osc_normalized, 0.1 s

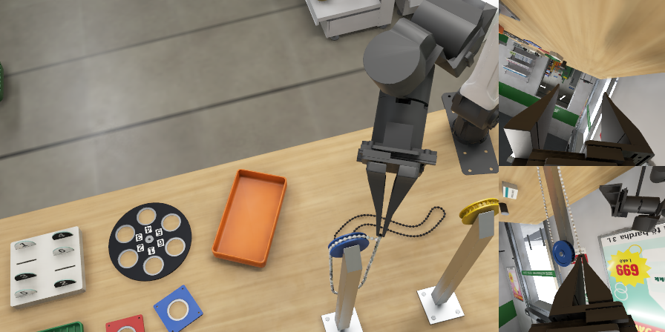R 319 36 1181, 25 87 -42, -96 29 3, 4. L 272 297 959, 91 -3 -41, -6 98 -21, 75. Camera 428 311 1805, 7 -51 -85, -99 3 -10

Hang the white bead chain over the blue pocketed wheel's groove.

[0.000, 0.000, 0.000, 0.000, 0.000, 0.000, 0.91, 0.000, 0.000, 0.000, 0.000, 0.000, 0.000, -1.00]
